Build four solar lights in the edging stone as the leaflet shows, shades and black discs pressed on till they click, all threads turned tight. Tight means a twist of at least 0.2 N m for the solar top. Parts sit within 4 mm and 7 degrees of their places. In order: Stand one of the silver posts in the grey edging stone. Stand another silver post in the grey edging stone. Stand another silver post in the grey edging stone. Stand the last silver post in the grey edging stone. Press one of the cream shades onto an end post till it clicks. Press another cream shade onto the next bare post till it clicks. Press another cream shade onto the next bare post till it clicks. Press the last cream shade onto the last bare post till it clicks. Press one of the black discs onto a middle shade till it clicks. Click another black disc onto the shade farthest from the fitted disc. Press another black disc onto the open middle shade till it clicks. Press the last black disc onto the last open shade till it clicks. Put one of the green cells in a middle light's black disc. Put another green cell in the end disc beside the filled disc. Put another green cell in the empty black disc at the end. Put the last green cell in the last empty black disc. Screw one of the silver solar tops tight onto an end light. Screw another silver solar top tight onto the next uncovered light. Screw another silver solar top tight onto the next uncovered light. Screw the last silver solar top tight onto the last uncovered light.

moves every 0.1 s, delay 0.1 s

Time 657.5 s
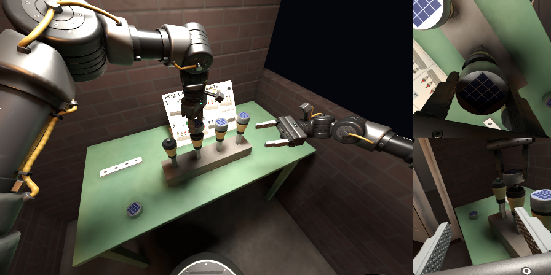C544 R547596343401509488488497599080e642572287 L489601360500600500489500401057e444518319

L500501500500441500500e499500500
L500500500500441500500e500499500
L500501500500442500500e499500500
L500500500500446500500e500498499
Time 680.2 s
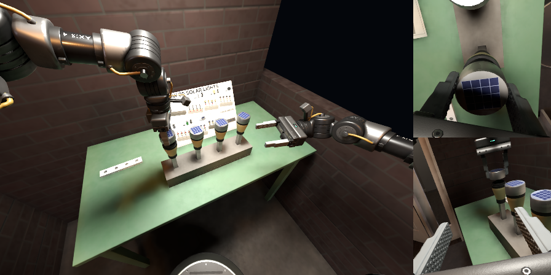C544 R547596343401509488488497599080e642573287 L463605348500600500508500400058e413518316

L500507499
L500507499
L499507499
L499507500
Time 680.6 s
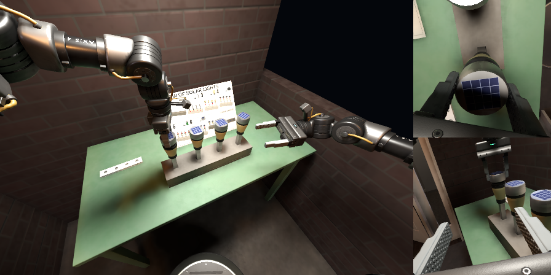C544 R547596343401509488488497599080e642573287 L463608348500600500508500400058e413519317

L500507501
L500507500
L500506500
L500505499
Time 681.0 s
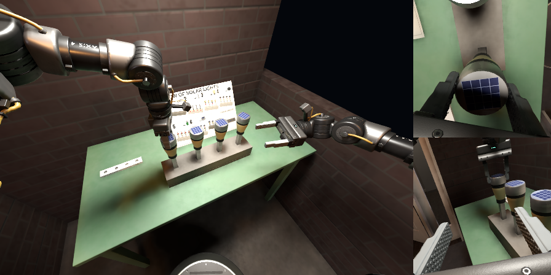C544 R547596343401509488488497599080e642573287 L463609348500600500508500400058e413520318

hold
L500501501
L499501501
hold
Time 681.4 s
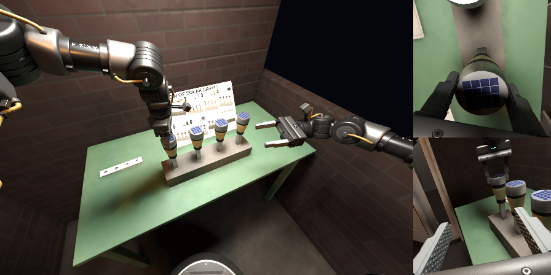C544 R547596343401509488488497599080e642573287 L463609348500600500508500400058e413520318

hold
hold
hold
L500501500500523501500
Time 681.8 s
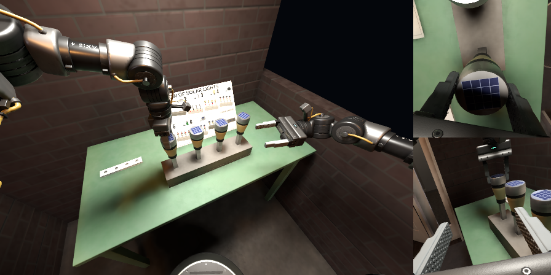C544 R547596343401509488488497599080e642573287 L463609348501600500508500400058e413520317

L500502500500545501500
L500502500500558501500
L499502500500558501500e506488496
L499502500500559500500
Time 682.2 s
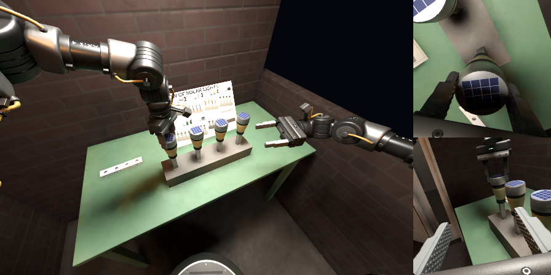C544 R547596343401509488488497599080e642573287 L463610348500600500443500418058e415517317

L499502500501558500500
L499502500501558501500e507488495
L500502500501559501500
L500502501501559501500
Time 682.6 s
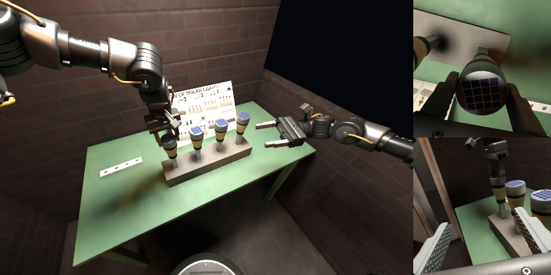C544 R547596343401509488488497599080e642573287 L463610348500600500401500485058e417513315

L499502501501558500500e502496498
L499502501501558500500
L499502501501559500500e499500500
L500502501501559501500e499501501
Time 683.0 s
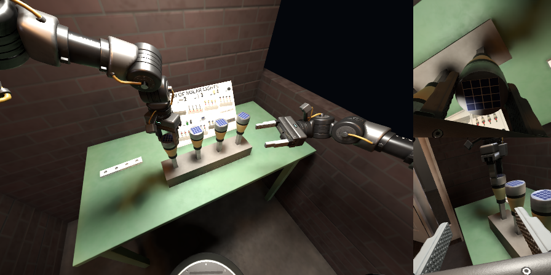C544 R547596343401509488488497599080e642573287 L463610348500600500415500552058e418511314

L500502501501559500500
L500502501501558500500e498501500
L500502500501558500500
L500502500501559500500e498501500
